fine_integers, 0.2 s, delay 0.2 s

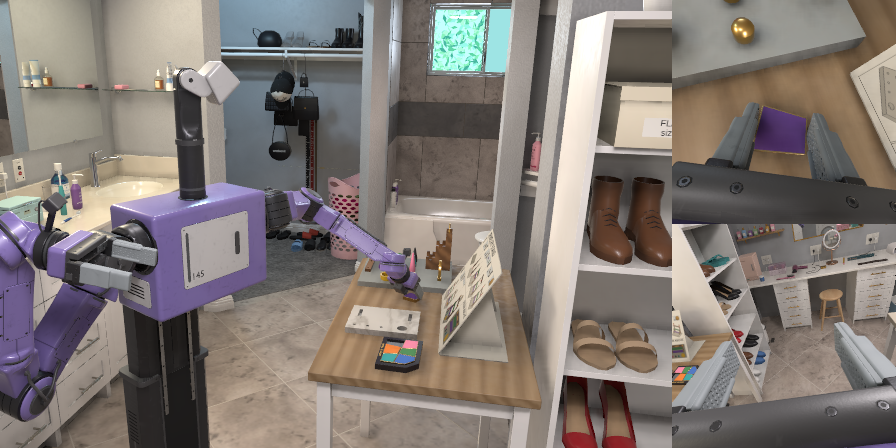R 351 -352 481, 82 55 -18, 55 -83 -2, 94. L 213 792 26, 0 69 -72, 100 0 -1, 49. Base. Camera 1124 -834 809, -59 76 -28, 79 61 1
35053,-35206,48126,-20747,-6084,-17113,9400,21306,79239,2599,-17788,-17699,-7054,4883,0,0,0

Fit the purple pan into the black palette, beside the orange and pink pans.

35061,-35213,48122,-20747,-6085,-17113,9400,21549,78891,5823,-19553,-16248,-7750,4282,16,0,-1
